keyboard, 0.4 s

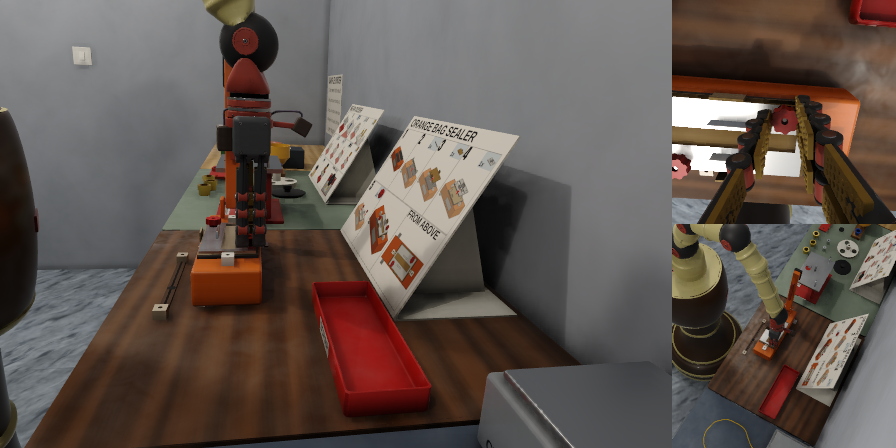R -126 221 700, 0 100 0, 29 0 -96, 23. Base. Camera 312, 1 28 96, 100 -5 0

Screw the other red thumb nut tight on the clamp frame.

> z15
